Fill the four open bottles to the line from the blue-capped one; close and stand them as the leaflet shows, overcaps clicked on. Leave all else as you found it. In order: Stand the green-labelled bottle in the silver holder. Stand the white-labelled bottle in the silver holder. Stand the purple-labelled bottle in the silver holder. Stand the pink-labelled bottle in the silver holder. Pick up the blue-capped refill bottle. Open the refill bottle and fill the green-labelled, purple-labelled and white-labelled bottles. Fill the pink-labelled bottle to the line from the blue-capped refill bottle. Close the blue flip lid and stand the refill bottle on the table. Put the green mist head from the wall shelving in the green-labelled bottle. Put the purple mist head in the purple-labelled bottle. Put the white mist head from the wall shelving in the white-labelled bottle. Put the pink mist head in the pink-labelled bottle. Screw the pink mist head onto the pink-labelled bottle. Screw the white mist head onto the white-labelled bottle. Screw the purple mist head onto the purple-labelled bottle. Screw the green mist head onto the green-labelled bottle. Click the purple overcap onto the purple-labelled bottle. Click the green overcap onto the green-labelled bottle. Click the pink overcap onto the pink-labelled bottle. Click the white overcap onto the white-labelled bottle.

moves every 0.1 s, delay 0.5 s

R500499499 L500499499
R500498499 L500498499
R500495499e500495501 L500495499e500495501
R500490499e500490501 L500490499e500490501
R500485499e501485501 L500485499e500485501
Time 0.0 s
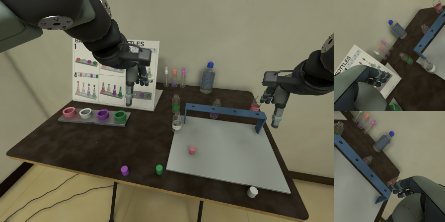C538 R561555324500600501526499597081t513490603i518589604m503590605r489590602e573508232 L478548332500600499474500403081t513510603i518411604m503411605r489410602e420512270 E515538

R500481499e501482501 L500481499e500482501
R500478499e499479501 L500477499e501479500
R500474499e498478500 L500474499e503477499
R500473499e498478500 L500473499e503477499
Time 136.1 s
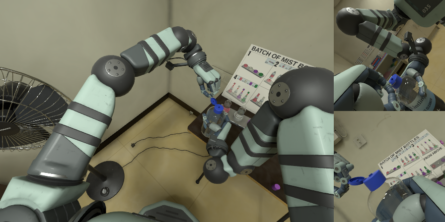C552 R537607332462504592593502538042t511512603i517568604m504566605r489569602e552542291 L533592337523592467448540575000t514467591i517459591m506463557r492465551e467552316 E513552

L510500483514500510500
L510502483514500510500
Rt502529493i502482498m499492498r500495500 L509504484513501509500
L506507488508501506500
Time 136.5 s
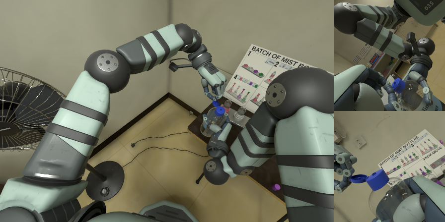C552 R537607332462502593593502538042t513512604i516568604m504566605r490569602e551542292 L536589332518595476445530578000t514468590i517460589m506463557r492465551e467545313 E513552

hold
hold
hold
hold
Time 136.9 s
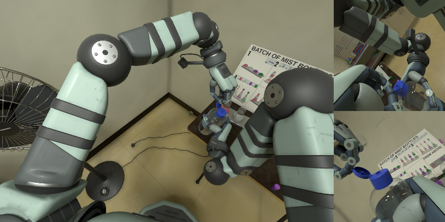C552 R537607332462502592592502538042t512512603i515568604m504566605r490569602e550543292 L539588329505600493443509581000t514470589i517461588m506463557r492465551e469537308 E513552

hold
hold
R500500498 Li500501499
L499499499
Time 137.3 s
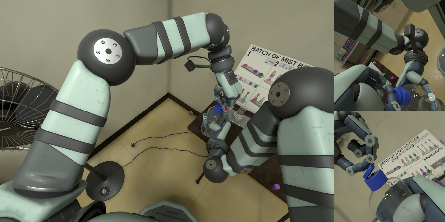C552 R537606333462503592593501538041t511513603i517568604m504565605r490569602e552542292 L540590326500600499443500582000t514467590i517458591m506463557r492465551e471535306 E513552

Lt501498499
R499499499 Li500502500
hold
L500500498
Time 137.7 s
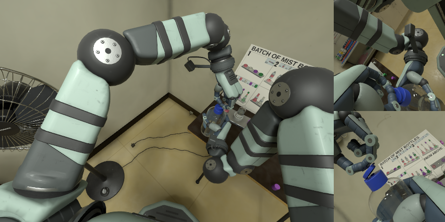C552 R537606332462504592593501538041t511513603i517568604m504565605r490569602e552542292 L540590326500600500443500582000t514467590i517458591m506463557r492465551e471535306 E513552

L500502498
L500504498
L499504498
Rt505528494i499482497 L499504498
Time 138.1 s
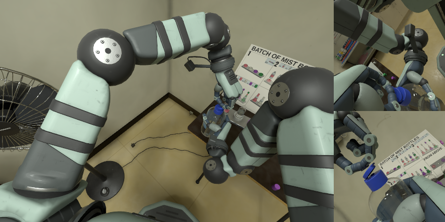C552 R537606332462504592593501538041t511513603i517568604m504565605r490569602e552542292 L540589326500600500443500582000t515467590i517458591m506463557r492465551e471535306 E513552

L499505499
L499505499
L499506499i500501500
L499507499
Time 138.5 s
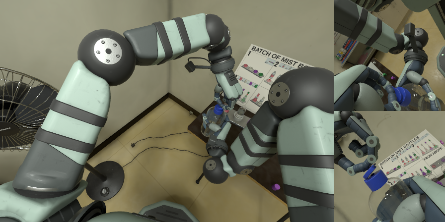C552 R537606332462504592593501538041t511513603i517568604m504565605r490569602e552542292 L540590326500600500443500582000t515467590i517458591m506463557r492465551e471535307 E513552

R499499499 L499498499t501494498i501504498
Lt502488494i502510493
Lt503482489i503515488m500500498r500500499
R500500498 Li502516487r500500498
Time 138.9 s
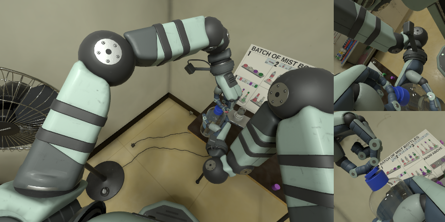C552 R536607332462504592593501538041t511512603i516567604m503565605r490569602e552542292 L540592326500600500443501582000t515468590i517459590m506463557r492465551e471536307 E513552

Li503515488m500500497
Lt504483489r500499498
L499498498m500499498
L499491498t503488492i503511491m500500498r500499498
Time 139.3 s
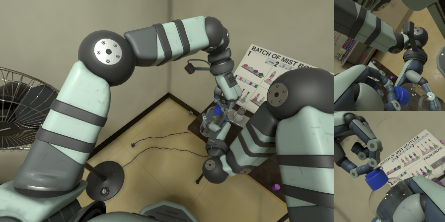C552 R536607332462503593593501538041t512512603i516567604m503565605r490568602e551542292 L540592326500600500443500582000t515466590i518458591m506463557r492465551e471536307 E513552

L499485499t502493496i502507495m500500498r500499498
L499482499t501498498i501502498m500500498
Rt502528494i501483498m501493498r500495499 L499484498t501501499i501500499m500499499
L499490499i501499500m500499502r500500501
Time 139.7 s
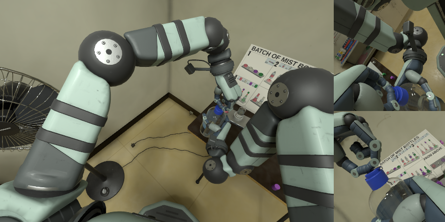C552 R536607332462504592593501538041t513512603i516567604m503565605r490568602e552542292 L540592326500600500443500582000t514465589i516459591m506463554r492465549e471536307 E513552

Lt501501500m500500504r500501503
hold
Lt501496498i501504497m500501503r500501503
Lt502489493i502510492
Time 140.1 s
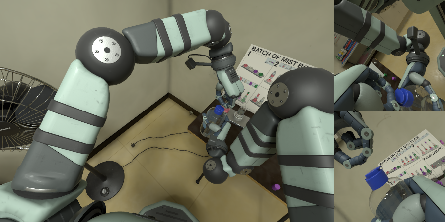C552 R536607332462504592593501538041t513512603i516567604m503565605r490568602e552542292 L540587326500600500443500582000t514466589i516458591m506463552r492464546e471534305 E513552

L500499498t503483489i502515488m499500500r499500500
L500500498t502489493i501510493m500500498r500499498
L499500499t502494497i502506496
Lt501499499i501501499m500500498r500499498
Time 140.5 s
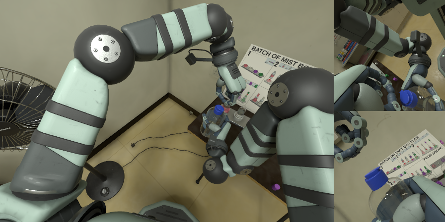C552 R536607332462504592593501538041t512512603i516567604m504565605r490568602e552542292 L540584326500600500443500582000t514467589i517457591m506463555r492464549e472533305 E513552

Lt501501501i501499501m500500498r500499498
Lt501502501m500499500r500501500
Lm500500502r500501502
R508498501500502500500 L499494498t501496498i501503497m500500503
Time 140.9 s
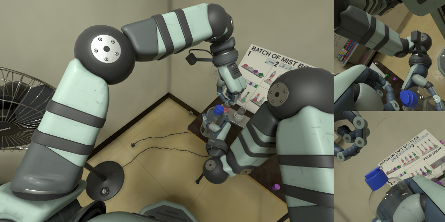C552 R536607332462504592593501538041t512512603i516567604m504565605r490568602e552542292 L540584326500600500443500582000t513466588i516458590m505463555r491464549e472533305 E513552

R523496504500505500500 L499486498t502489493i502510492r500501502
R539493508500509500500 L500479498t503484489i503514488m500499500r500501500
R553492511499512500500 L500476498t502489493i501510493m500500498r500499498
R560491513499513500500 L500481498t502493496i502506496r500499498
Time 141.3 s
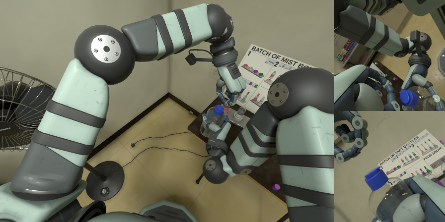C552 R536607332462504592593501538041t512512603i516567604m504565605r490568602e552542292 L540584326500600500443500582000t514467589i517457591m506463553r491464547e472533305 E513552

R562491514499514500500 Lt501499500i501501500m500500498r500499498
R562491514499514500500 L499498499t501502501i501499501m500500498r500499498
R560491513499513500500 Li501499501m500499500r500500501
R561491510500514500500 Li500499500m500500502r500501502
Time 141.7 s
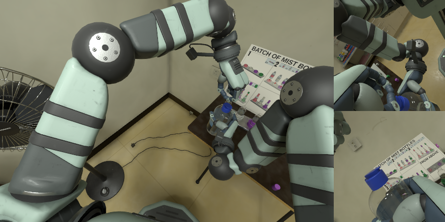C552 R546605335469504595595501531041t512512603i516567604m504565605r490568602e559541291 L540579326500600500443500582000t513467589i516458590m506463556r491465550e473531303 E513552

R562492507500514500500 Lt501497498i501503498m500501503r500501503
R561493504500514500500 Lt502489493i502510492r500501502
R562494500499515500500 Lt503484489i503514488m499500500r500500501
R562494496499517499500 Lt502487492i502511491m500500498r500499498
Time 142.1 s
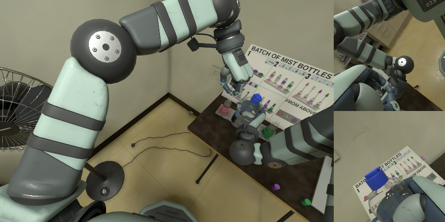C552 R573602342489505599599502511041t512512603i516567604m504565605r490568602e582541283 L540574326500600500443500582000t514467589i517458591m506463553r491464547e473530302 E513552

R563494492499518499500 Lt502492496i502507495
R561496489500518499500 Lt502497498i502503498m500500498
R561497485500518499500 Lt501502501i501498501m500500498r500499498
R560497482499518500500 Lm500499499r500500499
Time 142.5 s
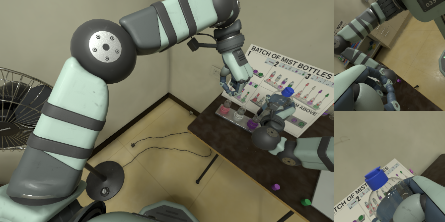C552 R602599346510506599599502489041t512512603i516567604m504565605r490568602e607554267 L540575326500600500443500582000t514466588i518458590m506463556r491465549e473530302 E513552

R559497481499518500500 Lm500500501r500501501
R553497482500517500500 Lt501497498i500503498m500500503r500502503
R540498486500513500500 Lt502489494i502510493r500501503
R524498491500508500500 Lt503484489i503515488m500500501r500500501
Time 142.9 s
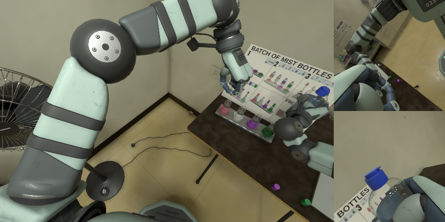C552 R631598343536508593593501463041t512512603i516567604m504565605r490568602e618572253 L540574326500600500443500582000t514466588i517458590m505463554r491464548e472530302 E513552

R508497496 Lt503487492i503512491m500499498r500499498
R499497499 Lt502492496i503508495m500500498
Lt501497498i502503498m500500498
Lt501502501i501499501m500500498r500499498
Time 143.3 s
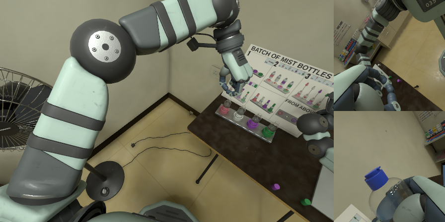C552 R658597335560509580580500440041t512512603i516567604m504565605r490568602e619582245 L540574326500600500443500582000t514467589i518457590m505463554r491465548e472530302 E513552

Lt500502501m500499499r500500499
Lm500500502r500501502
R496498500 Lt501497498i500503498m500501504r500501503
Lt502490494i502509493r500501503
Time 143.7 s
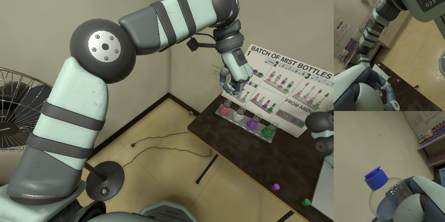C552 R665597332565509575575500434041t512512603i516567604m504565605r490568602e619584245 L540575326500600500443500582000t514466588i516458590m505462554r491464548e472530302 E513552

Lt503484489i503514488m500500501r500500501
Lt502489493i502510492m500500498r500499498
Lt501494497i502506496
Lt501499499i501501499m500500498
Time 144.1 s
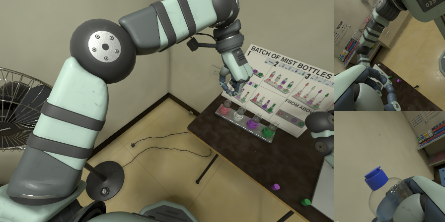C552 R665597332565509575575500434041t512512603i516567604m504565605r490568602e619584245 L540575326500600500443500582000t514468589i517457591m505462553r491464547e472530302 E513552

Lt501502501i501498501m500500498r500499498 B504495498
Lm500499500r500500501 B512486493
Lt500502501m500500502r500501502 B521476488
Lt501494497i501506496m500500503r500502503 B529467484
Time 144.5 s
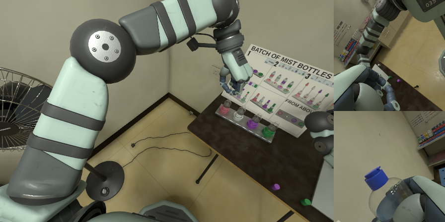C552 R664597333565509575575500434041t512512603i516567604m504565605r490568602e619584245 L540575326500600500443500582000t514466588i516458590m505463555r491465549e472530302 E513552

Lt502487492i502512491r500501502 B534459481
Lt503484490i502514489m500499500r500499500 B538454479
Lt502488493i500509494m500500498r500499498 B539453478
Lt502493497i501506497 B539454478
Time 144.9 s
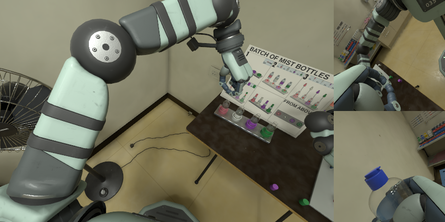C552 R665596333565509575575500434041t512512603i516567604m504565605r490568602e621584246 L541574326501600500443500582000t515468588i517456590m505463553r491463546e475530303 E513552

Lt502498499i501502499m500500498r500499498 B536457479
Lt501502501i500499501m500500498r500499498 B531463482
Li501499501m500499500r500501500 B524472486
R495495498 Lm500500502r500501502 B516481491
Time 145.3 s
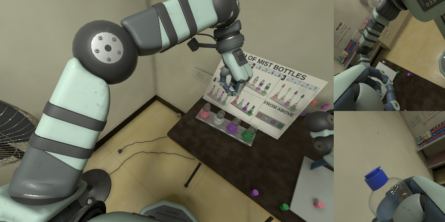C552 R665598333565510575575500434041t512512603i516567604m504565605r490568602e619584245 L540575326500600499443500582000t514466588i517458589m505463555r491465549e473530302 E513552

Lt501498499i501502499m500501504r500501503 B507492496
Lt502491495i502508494m500501503r500501503
Lt503485489i503514488m500500501r500500501
Lt503486491i504512490m500500498r500499498
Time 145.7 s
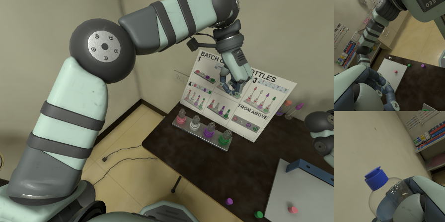C552 R664598332565510575576500434041t512512603i516567604m504565605r490568602e618583244 L539575326500600499443500582000t514466588i517458590m506463553r491463547e471529301 E513552

Lt502491495i503508494r500499498
Lt501496497i502504497m500500498r500499498
Lt501501500i501499500m500500498r500499498
Lt500502501i500498501m500499498r500500499
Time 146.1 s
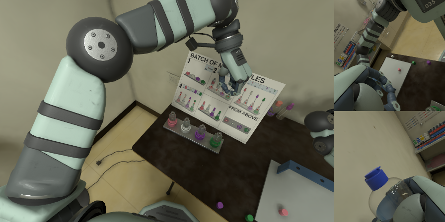C552 R664596333565509575576500434041t512512603i516567604m504565605r490568602e619583245 L539574326500600500443500582000t514466588i516458590m506463556r492465550e471529302 E513552

Lt500502501m500499501r500501501
Lt500499499i499501499m500500503r500502503
Lt502491495i502509494r500501503
R498500499 Lt503484490i503515489m500500501r500500501
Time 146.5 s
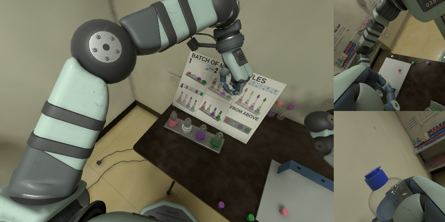C552 R664597333565510575576500434041t512512603i516567604m504565605r490568602e619584245 L540575326500600499443500582000t514466588i517458590m506463554r491464548e472530302 E513552

R495501500 Lt503486492i504513491m500500498r500499499
R490502502 Lt502491495i503508494r500499498
R486504504e499495506 Lt501495498i502504497m500500498
R484506504e500492505 Lt500501500i501500500m500500498r500499498
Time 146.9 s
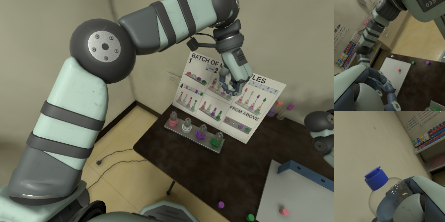C552 R664597333565509575575500434041t512512603i516567604m504565605r490568602e619584245 L540574326500600500443500582000t514467588i517457590m506463555r491465548e473530302 E513552

R483505502e499494504 Lt500502501i500499501m500499499
R481504501500500501500e499497504 Li498498501m500500501r500501501
R481502501500501501500e499500503 Li499499500m500500503r500502503
R480500500e499502503 Lt501494497i501505496m500501504r500502503
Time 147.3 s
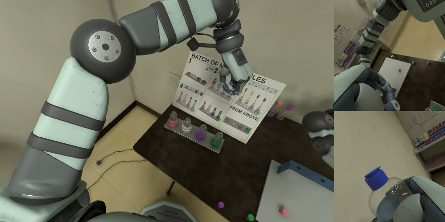C552 R663598334565509575576500434041t512512603i516567604m504565605r490568602e619583247 L540575326500600500443500582000t514466588i516458590m506463554r491464548e472530302 E513552

R479498497e498506501 Lt502487492i502512491m500500502r500500502
R479495496e499510502 Lt503484489i502514489m500500499r500499500
R481492495e498512501 Lt502489493i500509494m500500498r500499498
R483490495e497511500 Lt502493496i501506496m500500498
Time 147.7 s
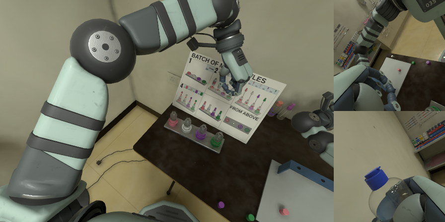C552 R656601335565509575575500434041t512512603i516567604m504565605r490568602e619580248 L540574326500600500443500582000t514468589i517457591m506462552r491464547e472530302 E513552

R485489495500500501500e498509499 Lt502498499i501502499m500500498r500499498
R488489495e498509499 Lt502502501i501499501m500500498r500499498
R491489495500499500500e498509499 Li501498501m500499500r500500499
R493491496e499507500 Lm500500502r500501502
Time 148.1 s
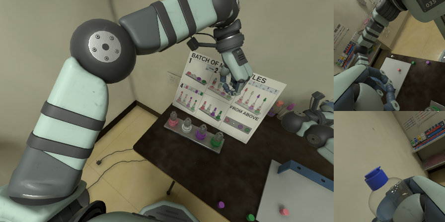C552 R648600335566509575575501434041t512512603i516567604m504565605r490568602e619581248 L540574326500600500443500582000t513466588i517459589m506463555r491465549e473530302 E513552

R494493496e499505500 Lt500498499i500502499m500500504r500502503
R496495497 Lt502491495i502509494r500501503
Lt503485490i503515489m500500501r500500501
Lt502488492i503511491m500500498r500499498
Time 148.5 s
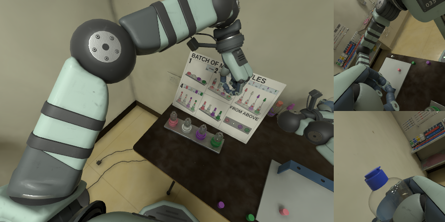C552 R641596333566510575575501434041t512512603i516567604m504565605r490568602e618587247 L540574326500600500443500582000t514467589i517457591m506463552r491463547e473530302 E513552

Lt502493496i503507495
R498498499 Lt501497498i502502498m500500498
R499499499 Lt500502501i501499501m500500498r500499498
R507505503 Lm500500499r500499500
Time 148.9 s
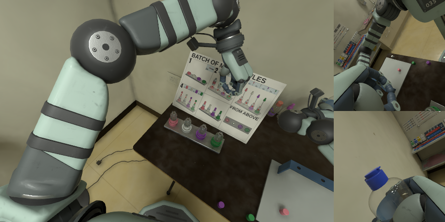C552 R640594332565510575576501435041t512512603i516567604m504565605r490568602e618588247 L540574326500600500443500582000t514466588i517458590m506463556r491465549e473530302 E513552

R517514507 Li499499501m500500501r500501502
R526523511 Lt501499499i500501499m500500503r500501503
R532529514499500501500 Lt502491495i502508494r500501503
R536532514 Lt503485490i503513489r500500501
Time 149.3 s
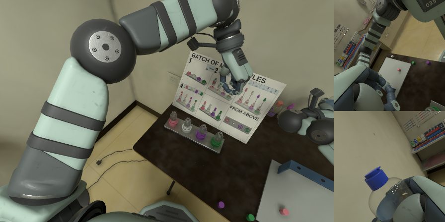C552 R640594332565510575576501434041t512512603i516567604m504565605r490568602e618588247 L540574326500600500443500582000t514466588i516458590m506463554r491464547e473530302 E513552

R536531514 Lm500500498r500500498
R537530514 Lt502491495i503508494
R537531514t502528494i499483498m501493498r501494499 Lt501496497i502504497r500499498
R531533513 Lt500501500i501500500m500500498r500499498
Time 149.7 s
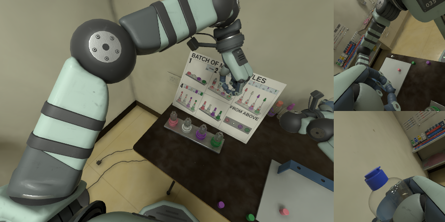C552 R647600335565510575576501434041t512512603i516567604m504565605r490568602e618585249 L540574326500600500443500582000t514468589i517457591m506463554r491465548e473530302 E513552

R525537511 Lt500502501i500498501m500499498
R514534507 Lm500500501r500500501
R504528502 Lt500499500i499500500m500500503r500501503
R498517499 Lt501491495i501508494m500501504
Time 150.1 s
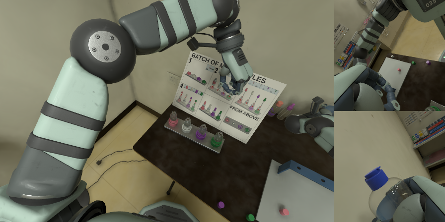C552 R665616342565510575575501434041t512512603i516567604m504565605r490568602e613581261 L540574326500600500443500582000t514466588i516458590m506463554r491465548e473530302 E513552

Lt503485490i503514489m500500502
Lt503485491m500500499r500500499
Lt502491495i503509494m500500498r500499498
Lt501495498i501505498m500500498
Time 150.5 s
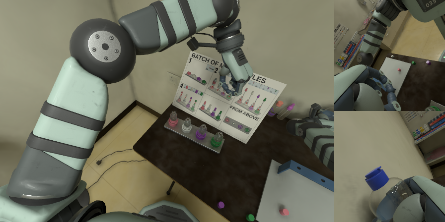C552 R675631346565511575576501435041t512512603i515567604m505565605r490568602e604591270 L540574326500600500443500582000t515468589i517456591m506462553r491464547e472529301 E513552

Lt500501500i501501500m500500498r500499498
Lt500502501i501499501m500499498
R499498498 Lm500500501r500501501
Lm500500503r500501503
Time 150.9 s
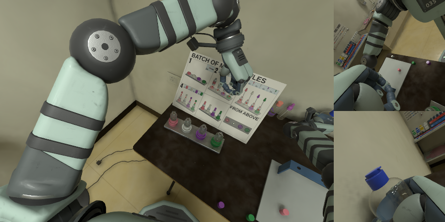C552 R675634346565511575576501435041t512512603i515567604m505565605r490568602e603592271 L540574326500600500443500582000t514466588i516458590m506463555r491464549e472529302 E513552

Lt501495497i501505496m500501504r500501503
Lt502488493i502511492m500500502
Lt503484489i502514488m500500499r500500499
Lt502488493i500510493m500500498r500499498
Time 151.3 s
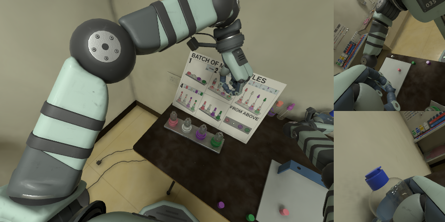C552 R675634346565511575576501435041t512512603i515567604m505565605r490568602e603592271 L540574326500600500443500582000t514467589i517457591m506462552r491463546e472530302 E513552

R499501498 Lt502493496i501506496m500500498
R499503498 Lt502498499i501502499m500500498r500499498
R498504499 Lt502502501i501499501m500500498r500499498
R498504499 Lt501502501m500499500r500501500
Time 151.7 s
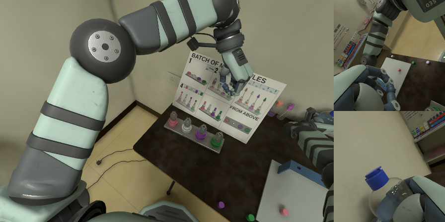C552 R675634346565511575576501435041t512512603i515567604m505565605r490568602e603592271 L540574326500600500443500582000t514466588i519459589m506463556r491465549e472530302 E513552

R498504499 Li500499500m500500502r500501502
R498503499 Lt501499499i500501499m499500503r500502503
R498503499 Lt502491495i502508494r500501503
R498498498 Lt503485490i503513489m500500501r500500501
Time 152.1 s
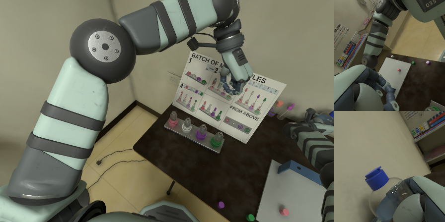C552 R675635346565511575576501434041t512512603i515567604m505565605r490568602e603593271 L540574326500600500443500582000t513466588i517458590m506463554r491464547e472530302 E513552

Lt503485490i504513489m500500499r500499499
Lm500500498
Lr500499498
hold
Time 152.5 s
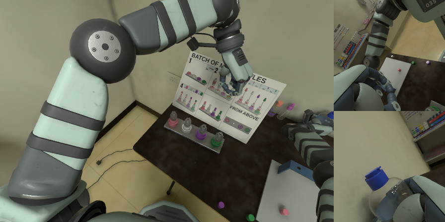C552 R675637346565511575575501434041t512512603i516567604m505565605r490568602e600596273 L540574326500600500443500582000t514467589i517457590m505463555r492465549e473530302 E513552

Lm500499499
Rt501520497i500488499m500495498r500496499 L497500497500498500500t503487492i504511491m500499498r500499498
Rt500506500i500497500m500499500r500499500 L490504488500493500500t502492495i503508495
R498498498t500499500i500501500m500501500r500501500 L482507478500487500500t501496498i502504498m500499498r500499498
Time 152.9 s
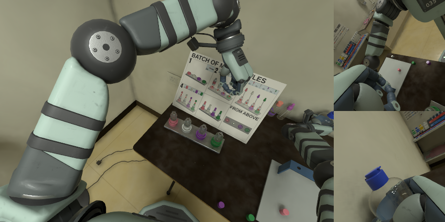C552 R675637346565511575576501434041t512512603i515567604m505565605r490568602e601595272 L540574326500600500443500582000t514467588i516458590m505463554r491464548e473530302 E513552

L474510469500481500500t501501500i501499500m500499498
R497498498m500501500r500501500 L470512462500477500500t500501500m500501501r500501501
R497498498t500501500i499500500r500501500 L468512459500475500500m500502503r500501503e437520516
Rt500498500i499503500m501503500r500504500 L467513457500473500500t500497499i500503499m500502505r500502504e443521510
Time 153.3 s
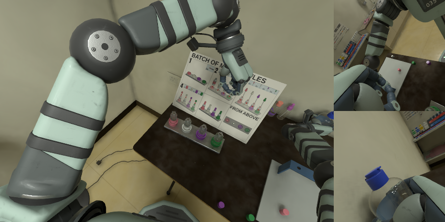C552 R675637346565511575576501434041t512512603i515567604m505565605r490568602e601595272 L540574326500600500442500582000t514467588i516458590m505462553r491463547e472529302 E513552

R499498497t501494501i500507501m500508500r500508500 L467513456500473500500t502490495i502510494e450516501
Rt501489501i501511501m500511500r500509500 L468513457500475500500t503484490i503515489m500500501r500500501e459509495
R499498497t502486501i502512501m499512500r500510500 L473511464500479500500t503486492i503512491m500499498r500499498
R498498498t501488500m499511500r500509500 L480508474500484500500t502491495i502508494m500500498
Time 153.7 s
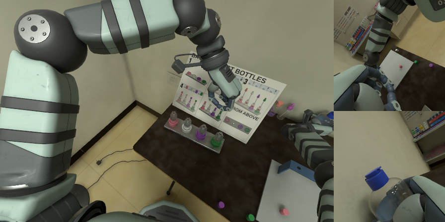C552 R675637346565511575576501434046t511509603i516569604m505567605r490570602e601595272 L531579314500600500423500564000t514467588i518457590m505461551r492463545e448529308 E513552

Rt500491499i501506500m499511500r499510500 L488505485499491500500t502496498i502504497m500500498
R498498498i501505499m499508500 L496502495499497500500t501501500i501499500m500500498r500499498
R493493491 L499500499t500502501m500499499r500500499
R486487483m500502500 Li498498501m500500501r500501501
